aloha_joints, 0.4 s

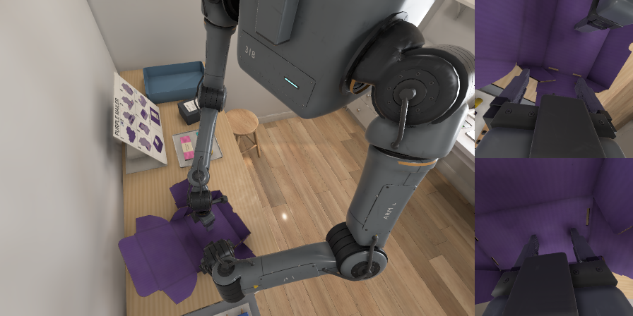R joints 5 4 -49 64 -14 -63 61, 296 -14 15, 0 0 -100, 1 -100 0, 66. L joints 12 25 -39 79 -64 -47 12, 340 144 93, -7 -19 -98, -99 -9 9, 94. Torso joints 703. Base. Camera 422 295 930, -38 -44 -81, -80 60 6
[0.204, 0.433, -0.686, 1.375, -1.115, -0.818, 0.216, 1.00, 0.085, 0.066, -0.853, 1.110, -0.246, -1.106, 1.064, 0.70, 0.703, 0.000, 0.000, 0.000]

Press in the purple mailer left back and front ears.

[0.135, 0.475, -0.716, 1.429, -1.172, -0.800, 0.192, 1.00, 0.092, 0.061, -0.863, 1.079, -0.234, -1.081, 1.061, 0.71, 0.702, 0.000, 0.000, 0.000]
